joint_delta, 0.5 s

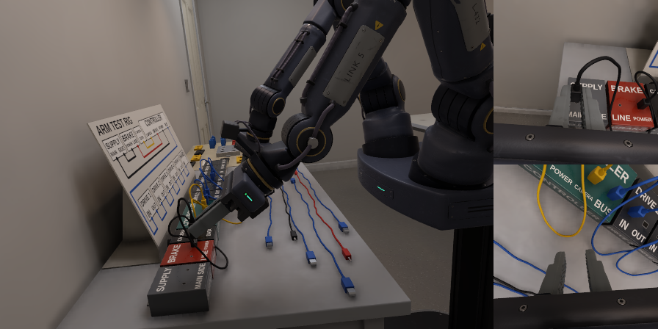R joints -51 53 -33 99 -17 29 3, 513 -36 113, 34 -14 -93, 57 -75 32, 24. L joints 12 32 -9 110 -24 -22 -1, 595 330 154, 82 -1 -57, -1 -100 0, 12. Torso joints 536. Base. Camera 505 812 371, 0 -97 -25, -99 2 -10

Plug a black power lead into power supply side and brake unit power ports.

R640431511536398575264500 L462511477512543482479488 B500500500
